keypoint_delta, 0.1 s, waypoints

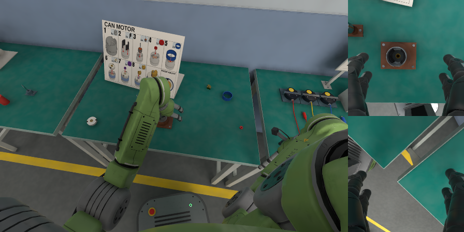R 408 640 198, -1 100 2, 75 -1 66, 126, tips 18 -74 147, 18 74 147, -18 74 147, -18 -74 147. L -40 582 375, 6 94 33, 99 0 -16, 125, tips 19 70 147, 18 -70 147, -18 -70 147, -18 70 147. Base. Camera 683, 0 85 53, 100 0 0

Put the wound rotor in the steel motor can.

R500500499501501501501501501 L496498503488498503517500499t500491500i500509500m500508500r500492500 B500501500
